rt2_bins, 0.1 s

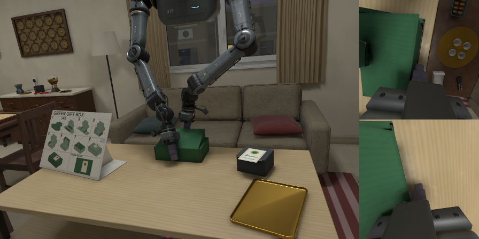R 437 -8 33, 31 23 -92, 95 -4 31, 0. L 255 3 84, 2 -17 -99, -100 5 -3, 0. Base. Camera 1464 399 545, -90 -32 -29, -30 95 -10

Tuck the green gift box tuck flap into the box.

0 128 128 128 128 128 128 255 120 129 138 113 129 128 255 128 128 128
